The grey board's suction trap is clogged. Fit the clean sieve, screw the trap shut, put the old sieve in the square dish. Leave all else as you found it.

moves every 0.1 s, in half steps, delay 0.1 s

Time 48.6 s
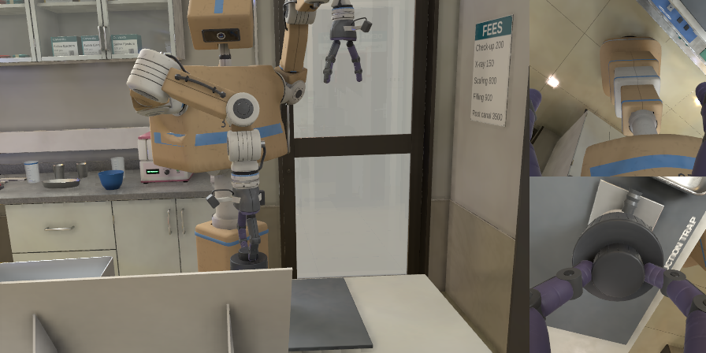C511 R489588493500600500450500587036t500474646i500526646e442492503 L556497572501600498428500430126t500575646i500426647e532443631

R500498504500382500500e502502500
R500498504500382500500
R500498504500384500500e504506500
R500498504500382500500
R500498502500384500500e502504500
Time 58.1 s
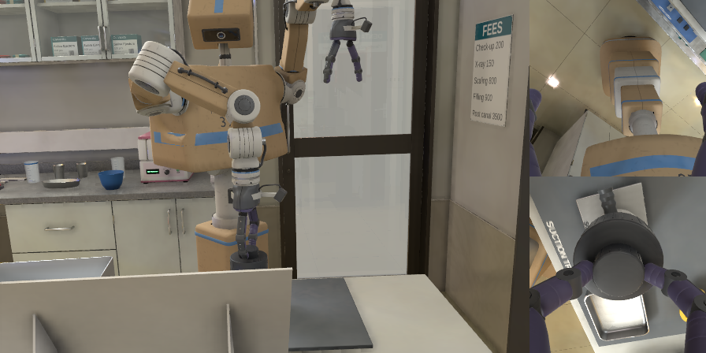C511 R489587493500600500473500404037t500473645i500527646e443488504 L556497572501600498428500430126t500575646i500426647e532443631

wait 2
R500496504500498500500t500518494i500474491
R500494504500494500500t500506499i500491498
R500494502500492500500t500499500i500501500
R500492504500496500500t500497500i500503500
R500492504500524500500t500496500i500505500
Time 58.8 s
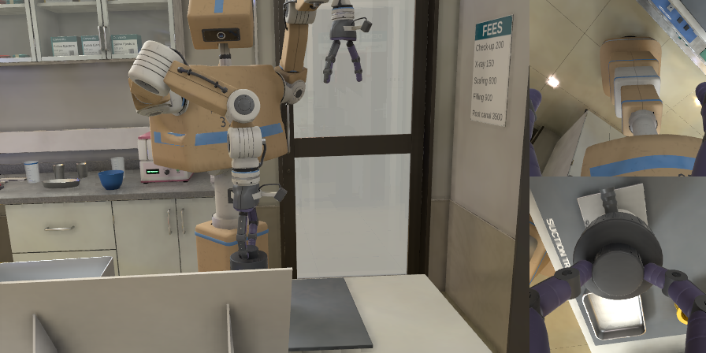C511 R489586493500600500475500403043t500470646i500530646e443488504 L556497572501600498428500430126t500575646i500426647e532443631

R500492504500558500500t500493500i500507500
R498492502498586500500t500494500
R498492504498604500500
R500494504500612500500t500499500i500501500
R500496504500612500500
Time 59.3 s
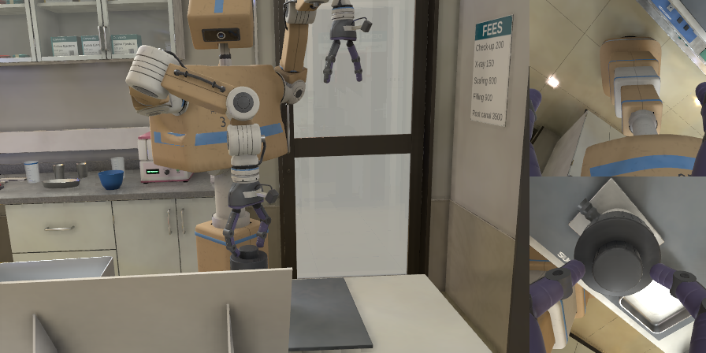C511 R489585493500600500411500454055t500464646i500535646e441491503 L556497572501600498428500430126t500575646i500426647e532443631

R500496502500612500500
R498498504500614502500
R498498504500612502500e504510500
R500496504498614502500e506500502
R500496504498612500500
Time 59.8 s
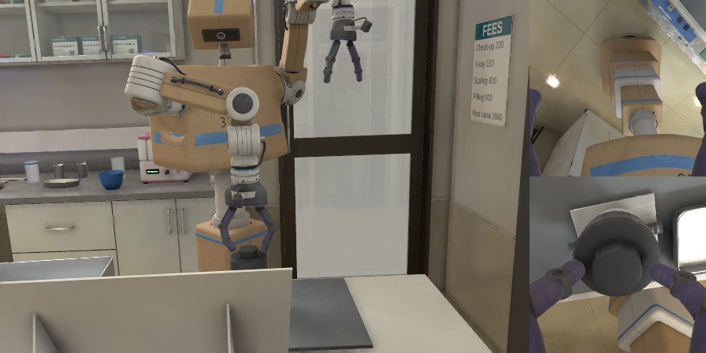C511 R489585493500600500414500551055t500464646i500535646e440494502 L556497572501600498428500430126t500575646i500426647e532443631

R500496504500614500500e506498502
R498498504500614500500
R500496502500616500500e506498502
R500498504500614502500
R500496504500616500500e506498502
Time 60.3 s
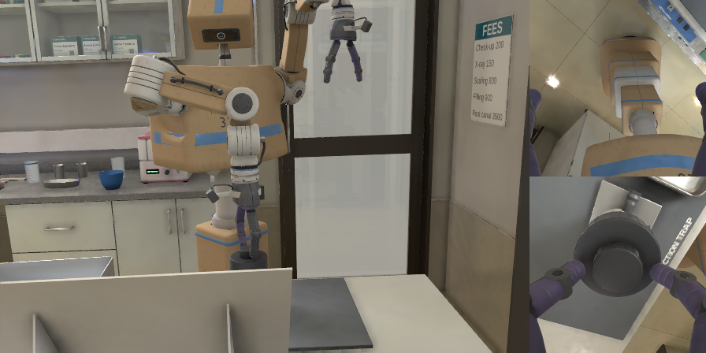C511 R489585493500600500487500599055t500464646i500535646e440495502 L556497572501600498428500430126t500575646i500426647e532443631

R500496504500614500500
R500496504500612500500e502502500
R498498504500614502500e506498502
R500496504500614500500
R500496504500612500500e506500502
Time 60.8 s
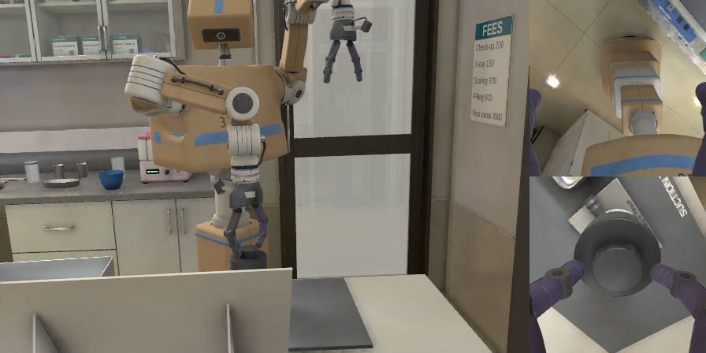C511 R489585493500600500577500564055t500464646i500535646e440495502 L556497572501600498428500430126t500575646i500426647e532443631

R498496502500616500500
R500496502500612500500e506498502
R498498504500614500500
R500496504500612500500e506500502
R498498504500612502500e506498502
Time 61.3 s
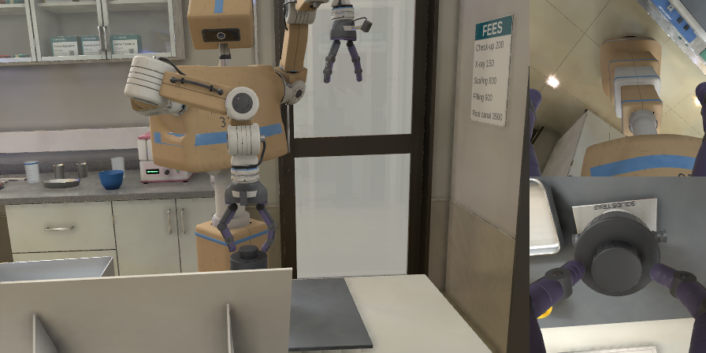C511 R489585493500600500591500459055t500464646i500535646e440495502 L556497572501600498428500430126t500575646i500426647e532443631

R500496504500614502500
R500496504500608500500
R498496502498570500500
R498498502
R500496504500504500500
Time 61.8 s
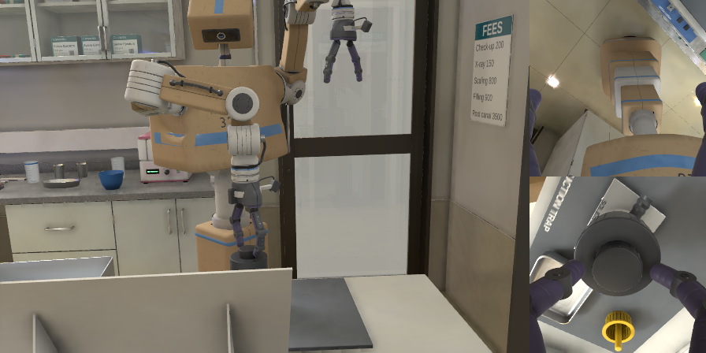C511 R489585493500600500550500413055t500464646i500535646e440496502 L556497572501600498428500430126t500575646i500426647e532443631

R500496504
hold
R498498504t500506500i500495500
R500504504t500512500i500489500
R500508504500498500500t500512500i500488500
R500506502t500503500i500496500
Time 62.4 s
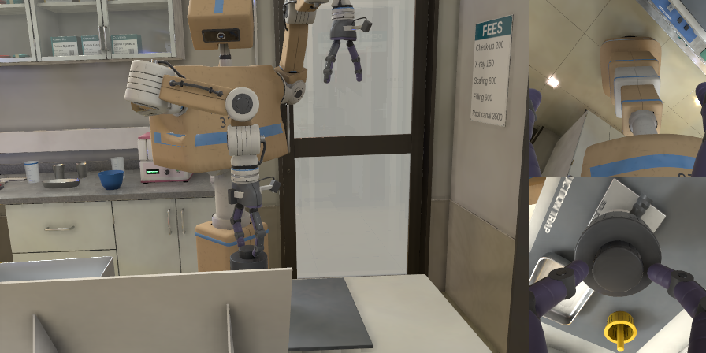C511 R489586493500600500551500414039t500472646i500528646e440497502 L556497572501600498428500430126t500575646i500426647e532443631

R500500502498494500500t500505498i500492498
R498500502500474500500t500515495i500479493
R498498502500450500500t500524491i500468487
R500498502500422500500e510488503
R500498504500400500500t500525491i500467487
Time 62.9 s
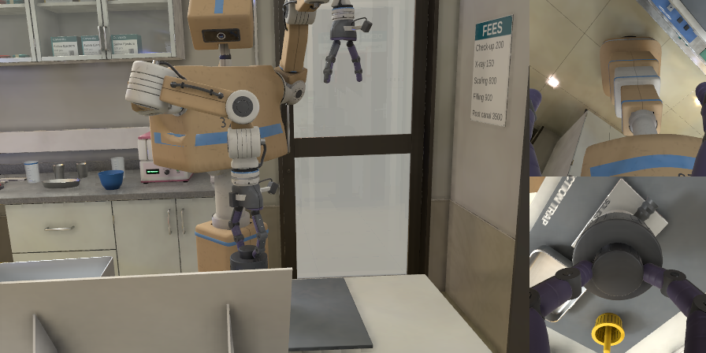C511 R489587493500600500570500429036t500473645i500526646e441496502 L556497572501600498428500430126t500575646i500426647e532443631

R500498502500392498500
R500498502500388498500e510482505
R500498502500388500500
R500498502498386500500
R500498502500386498500
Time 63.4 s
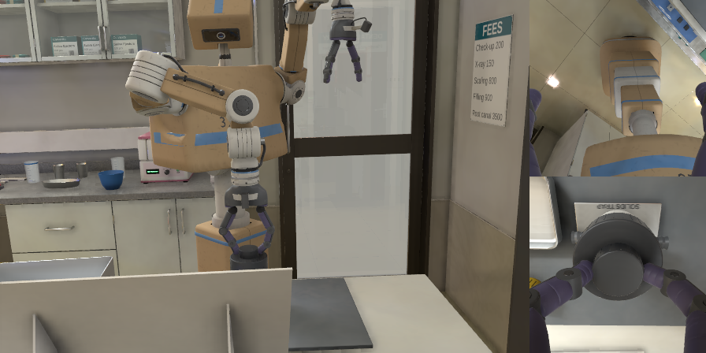C511 R489586493500600500599500517036t500474645i500526646e442491503 L556497572501600498428500430126t500575646i500426647e532443631

R500498502500388498500e506498502
R500498504500388500500e504506500
R502498504500390500500
R502498504500388500500e504506500
R502498504500386498500
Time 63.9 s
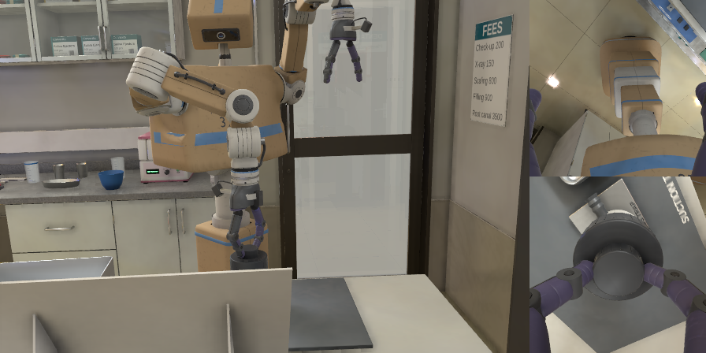C511 R489586492500600501540500592036t500474645i500527646e442491503 L556497572501600498428500430126t500575646i500426647e532443631

R500498504500388498500e502506500
R500498504500386500500
R500498504500388500500e506500502
R500498504500388500500
R500498504500388498500e504506500
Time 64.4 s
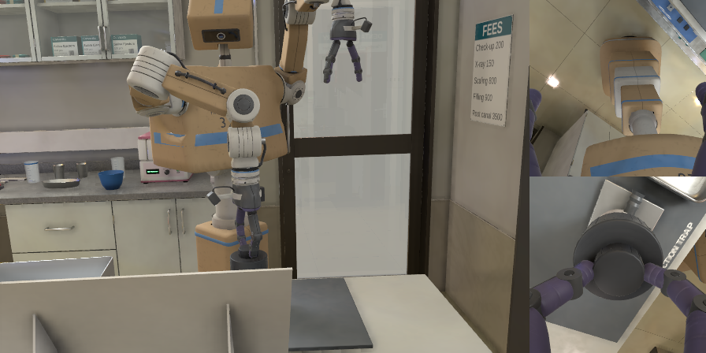C511 R489586492500600500445500583036t500474645i500527646e442490504 L556496572501600498428500430126t500575646i500426647e532443631

R500498504500386498500
R500498504500388500500e504506500
R500498504500388500500
R500498504500388500500e504506500
R498496504500388500500
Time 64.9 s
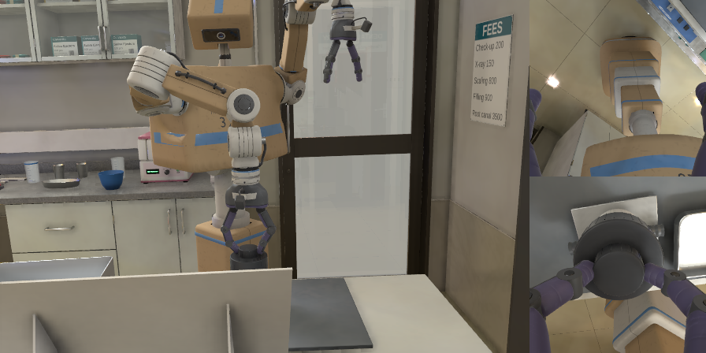C511 R489586493500600500401500490036t500474645i500527646e442490504 L556497572501600498428500430126t500575646i500426647e532443631

R498496504500388500500e502504500
R498496504500386498500
R498494504500390498500
R500494504500396500500
R500494502500434500500
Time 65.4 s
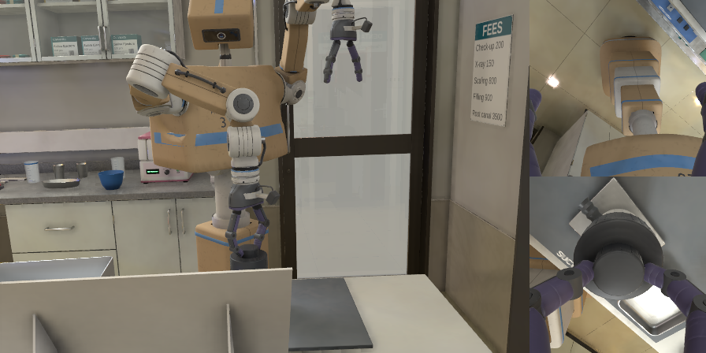C511 R489586493500600500446500416036t500474645i500527646e443488504 L556497572501600498428500430126t500575646i500426647e532443631

R500496502500474500500
Rt500523491i500466485
hold
R500492504500500500500
R500478504
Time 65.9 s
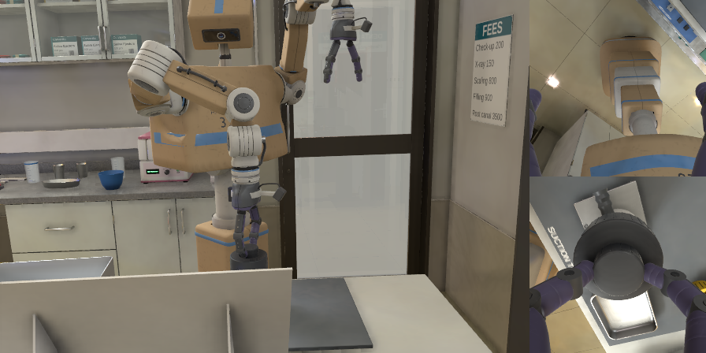C511 R489586493500600500464500407036t500474645i500527646e443488504 L556497572501600498428500430126t500575646i500426647e532443631

R502462506
R519452511
R541450518
R572464528
R592482535
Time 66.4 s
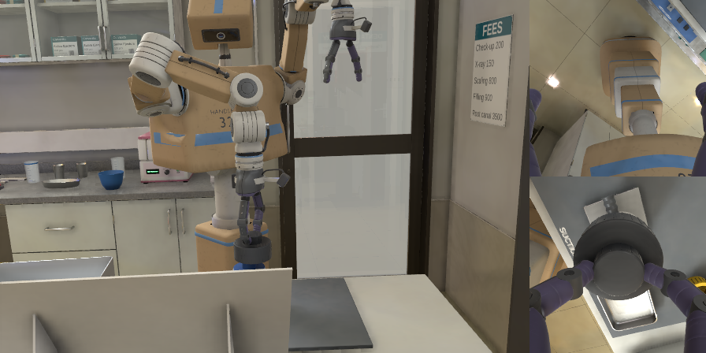C511 R497576495500600500464500407036t500474645i500527646e449483508 L556496572501600498428500430126t500575646i500426647e532443631

R596508539
R588532537
R568556528
R547576522
R527582513
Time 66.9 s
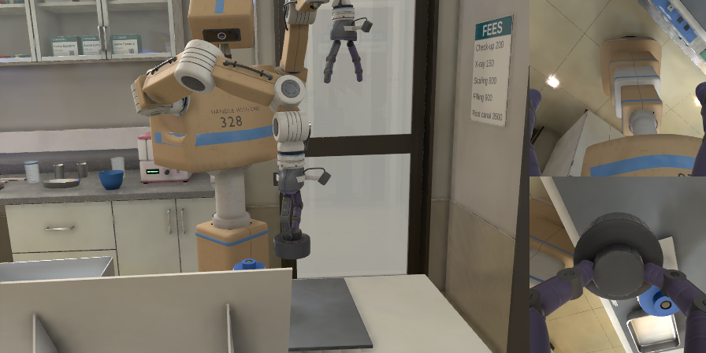C511 R517584503499600501464500407036t500474645i500527646e469493517 L556497572501600498428500430126t500575646i500426647e532443631

R512574507
R504564504
R500552504
R498538502
R498524502
